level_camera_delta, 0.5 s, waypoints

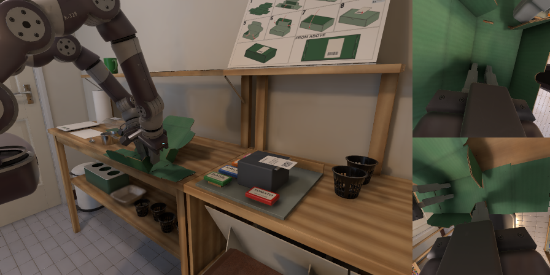R -187 288 767, -10 90 43, 73 36 -58, 0. L -245 314 880, 34 90 -26, -62 1 -78, 20. Base. Camera 1134, -1 27 96, 100 3 0

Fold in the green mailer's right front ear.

R455507506487494501500 L497511496499502501501 B500500500
